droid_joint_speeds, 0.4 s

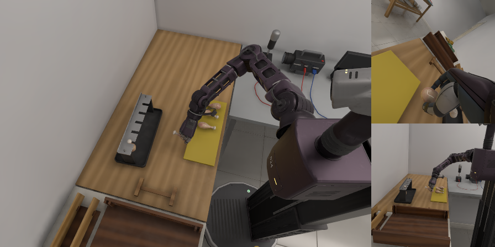R joints 31 78 -61 115 -88 32 125, 385 -241 970, 21 -2 -98, 29 95 4, 18, tips 12 18 104, 13 60 105, 5 37 52, -8 36 47, -18 35 43. Torso joints 805. Base. Camera 401 222 1856, -1 -52 -85, -100 0 1

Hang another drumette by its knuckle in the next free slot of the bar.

[-0.14, -0.32, 0.01, -0.35, -1.00, -0.92, -0.34, 0.97, 0.000, 0.000, 0.000, 0.000, 0.000, 0.000, 0.000, 0.000, 0.000, 0.000, 0.000, 0.000, 0.000, 0.000, 0.000, 0.000, 0.000, 0.000, 0.000]
